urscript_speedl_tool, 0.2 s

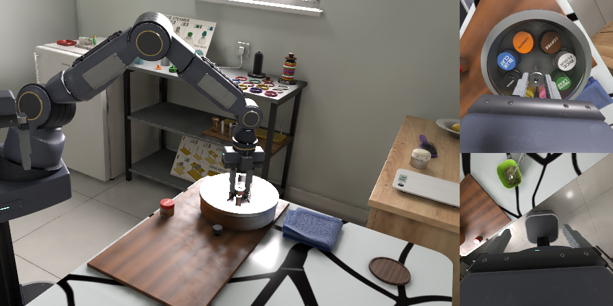R -369 327 583, 0 100 0, -85 0 -53, 110. L 78 570 1014, 0 100 0, 98 0 21, 33. Base. Camera 655, 4 42 91, 100 -9 0

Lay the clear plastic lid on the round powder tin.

speedl(in_tool([0.000, 0.000, 0.000, 0.00, 0.00, 0.00]), a=5) # right
rq_move(0) # right
speedl(in_tool([-0.004, 0.000, 0.022, 0.00, 0.00, 0.00]), a=5) # left
rq_move(197) # left
set_base([0.000, 0.000, 0.00])
